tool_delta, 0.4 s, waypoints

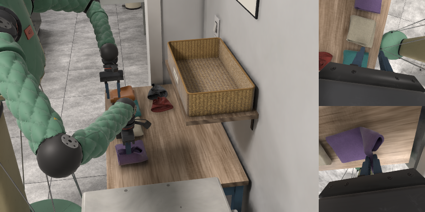R -161 994 1297, -2 100 6, 19 6 -98, 9. L -250 930 1644, 5 93 -37, -99 0 -14, 40. Base. Camera 1871, -2 52 86, 100 3 0

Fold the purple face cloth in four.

R501453491480500500495 L499500500 B500500500
